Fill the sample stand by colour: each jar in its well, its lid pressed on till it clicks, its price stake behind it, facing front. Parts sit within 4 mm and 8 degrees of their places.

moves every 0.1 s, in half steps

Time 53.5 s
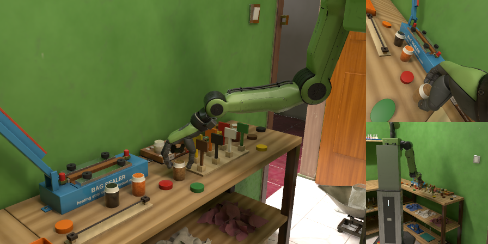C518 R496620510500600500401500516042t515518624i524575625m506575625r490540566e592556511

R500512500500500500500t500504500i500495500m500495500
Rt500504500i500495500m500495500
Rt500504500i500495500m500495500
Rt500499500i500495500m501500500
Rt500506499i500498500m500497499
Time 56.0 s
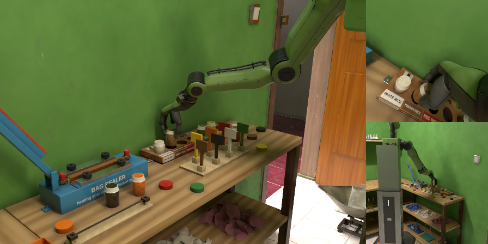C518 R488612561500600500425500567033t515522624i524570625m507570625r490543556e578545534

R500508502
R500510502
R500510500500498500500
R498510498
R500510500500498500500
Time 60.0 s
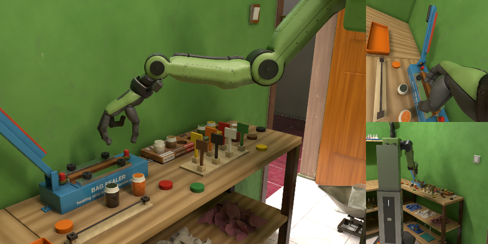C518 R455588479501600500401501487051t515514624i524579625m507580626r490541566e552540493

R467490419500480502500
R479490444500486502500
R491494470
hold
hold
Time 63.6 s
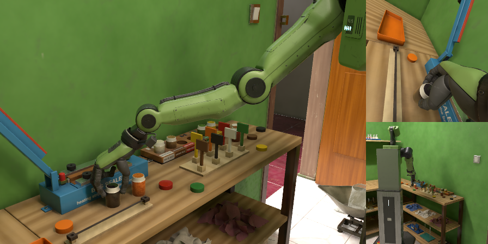C518 R451620469500600500402500479036t515519625i524569626m507570625r490541566e543551487

R500498500t501515497i499496499m499493498r500500497
R502480500502498502500
R508460501501496504500i500495499m500493498r500500497
R521444510503494505500i500494499r500500497
R533438520506494503500t500514498m500492498
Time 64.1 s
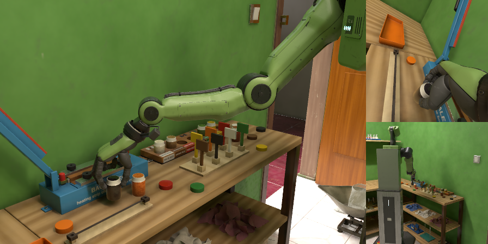C518 R453613470498600501403498477033t516521624i524570625m506570625r490541562e549556487

R543436542506498501500t500516497i499493498r500500497
R548442561507506497500t500517496i499492498m500491497
R549454580507512493500t501517496r500501497
R549464590506518491500r500501497
R546476595504526489500
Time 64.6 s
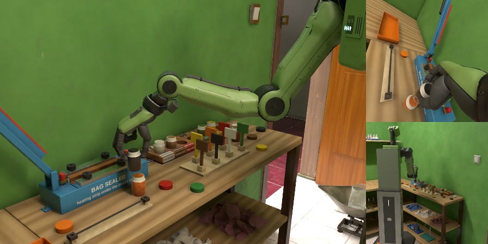C518 R465600487501600507401502483033t515521624i524569625m506569626r490541558e560565495

R544486599502532486500
R538494596502534488500r500501499
R533500591502536490500
R528504582499538492500
R525508575499538494500
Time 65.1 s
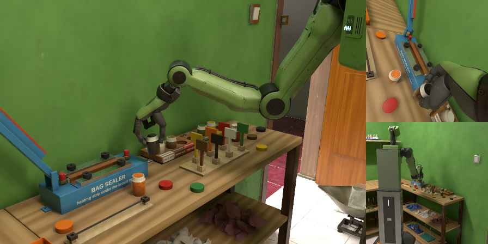C518 R476598510513599505402512514033t515521624i524569625m506569626r490543556e564567510

R524510573499538496500
R522510571498538498500
R524510571500538502500
R528508574500538502500
R531504576502538502500
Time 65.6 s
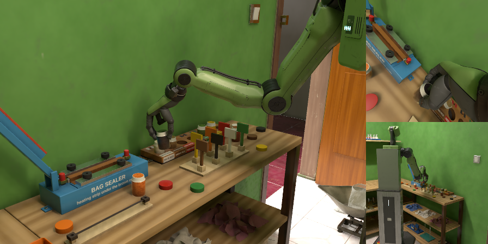C518 R483601529514599499413513547033t515521624i524569625m506569626r490543556e569567522

R533500577503536505500
R537500578504536503500
R539498578504538503500
R540498576506538503500
R540500572506538501500
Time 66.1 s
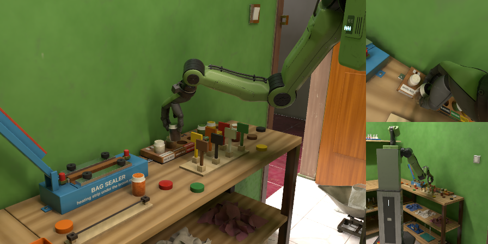C518 R491601547511599498431509572033t515521624i524569625m506569626r490543556e577564535

R541504570506538501500
R539506568506538501500
R535510565506538503500
R531514564504538503500
R530520564503536505500
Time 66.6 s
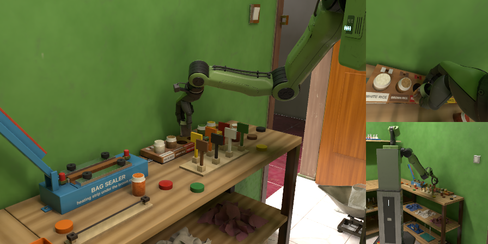C518 R502604566508600498463505593033t515521624i524569625m506569626r490543556e582561544

R525522565505536507500
R523526565503536507500
R520526562503534507500
R516520549503528507500
R512512537503520507500
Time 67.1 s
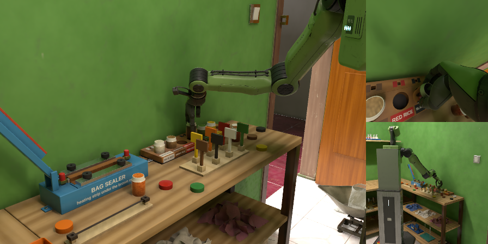C518 R507611582501600499493501600033t515521624i524569625m506569626r490543556e582558548

R507506519
hold
hold
hold
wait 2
R502502500
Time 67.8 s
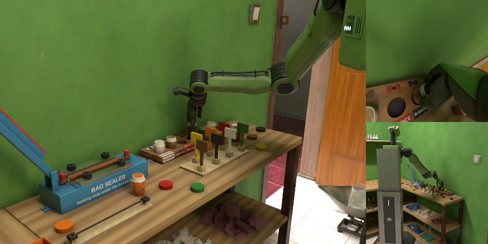C518 R508612585500600500497500600033t515521624i524569625m506569626r490543556e583557549

R502506500500498500500
R502508498500496500500
R502508498500496500500
R502506500500496500500
R500506500500496500500
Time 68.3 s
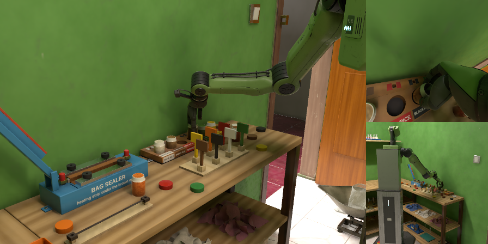C518 R508614585500600500494500600033t515521624i524569625m506569626r490543556e584558549

R500504500500496500500
R500504498500496500500
R500504498500496500500
R498506500
R500506500500496500500
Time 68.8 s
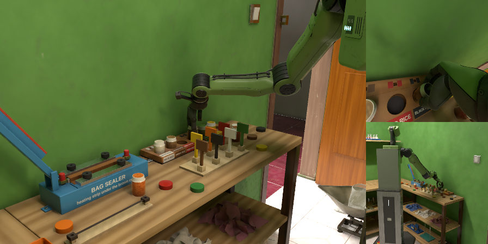C518 R508615585500600500491500600033t515521624i524569625m506569626r490543556e584558549

R500506500500496500500
R500504500500496500500
R500504500
R500506498500496500500
R500506498500496500500
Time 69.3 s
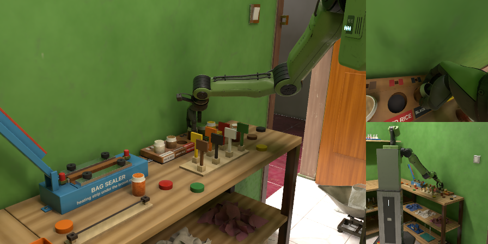C518 R508617585500600500487500599033t515521624i524569625m506569626r490543556e585558549

R500506500500496500500
R500506500
R500506500500496500500
R500506500t502513498i499494499m500493498
R500504500500498500500t501504499i499498499m500498499
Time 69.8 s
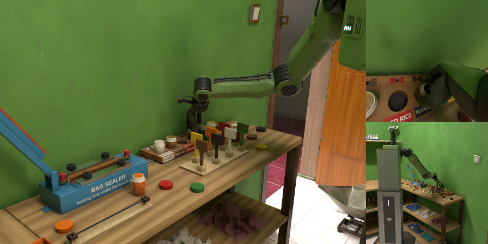C518 R508618585500600500485500599033t515521624i524569625m506569626r490543556e585559549

R500502498t500499500i500501500m500501500
Rt499498500i500502500m500502500
Rt499497500i500503500m500503500
Rt500496500i500504500m500504500
Rt500495500i500507500m500508500r500499504
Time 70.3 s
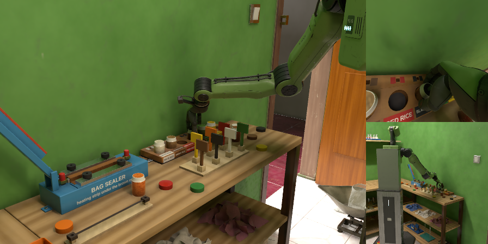C518 R508619585500600500484500599042t515517624i524574625m507574626r490543556e585559548

Rt500497500i500506500r500499505
Rr500499505
R500498500r500499505
R500490500500504500500r500499505
R500480500500510500500
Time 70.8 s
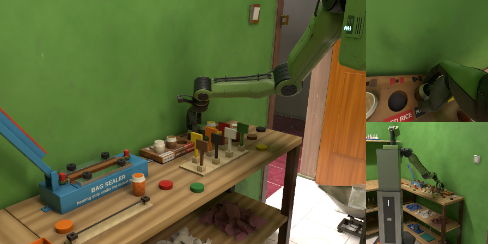C518 R508617585500600500486500599050t515514624i524579625m507580626r490540565e585559549

R500472500500514500500
R500470500500516500500r500500501
R496470497500512500500
R491472494500504500500
R482474489502486502500
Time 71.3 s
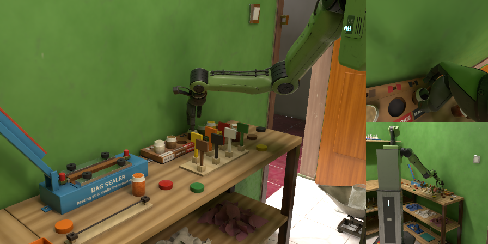C518 R507611584499600500496499600050t515514624i524579625m507580626r490540566e583557549

R471476481504470503500
R467482468502464502500
R465486453502462502500
R464492437500462502500
R466496427498462500500
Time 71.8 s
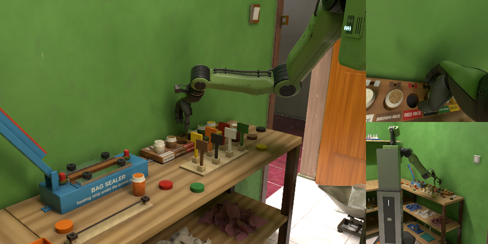C518 R498606573497600501462498592050t515514624i524579625m507580626r490540566e584559548

R468498417496462499500
R469498411496462499500
R469496407496462499500
R469492407496462499500
R469492407498462500500
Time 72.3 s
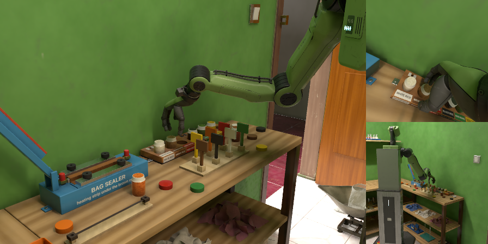C518 R490604549498600497432501574050t515514624i524579625m507580626r490540566e582565538

R470492405498460500500
R472492406498462500500
R472492404498462502500
R472494402500462502500
R473496400500462502500
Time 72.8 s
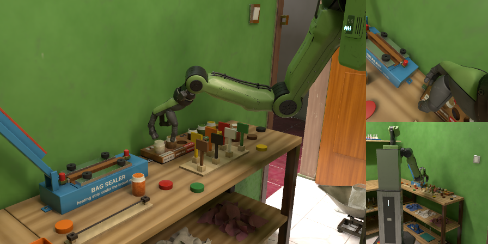C518 R482602525499600496411501545050t515514624i524579625m507580626r490540566e578569523

R471498396500462500500
R469500395500462500500
R467506397500462500500
R463512400502462500500
R460522406504462501500
